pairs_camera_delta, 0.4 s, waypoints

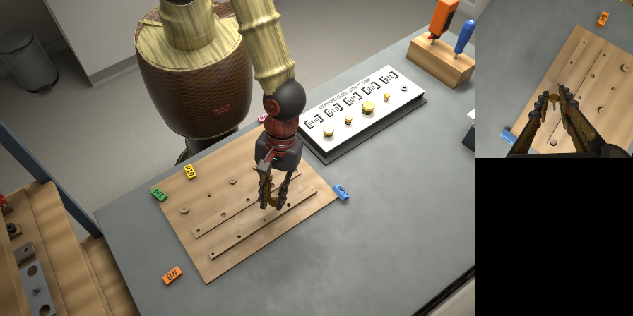R 84 100 907, -2 76 65, -91 -28 30, 22. Base. Camera 891, -9 -57 -81

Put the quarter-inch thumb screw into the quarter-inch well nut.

position x=+106 y=-101 z=+37 rotation rx=-17.2 ry=-10.0 rz=-4.8 grip=-22 | base forward=+0 left=+0 turn_left=+0.0
